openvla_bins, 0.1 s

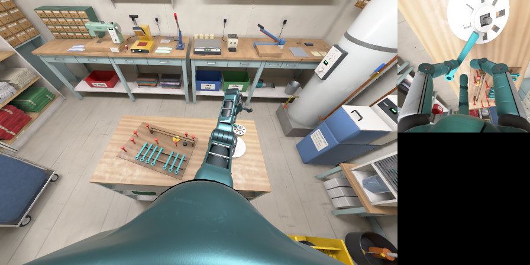R 194 -85 857, -8 55 83, -75 51 -42, 29, tips 0 -22 152, 20 12 152, -21 12 152. Base. Head 3 55. Camera 1697, 0 -58 -82

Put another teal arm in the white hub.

108 135 128 127 134 137 50 128 128 128 128 128 128 128 128 128 128 128 128 128 128
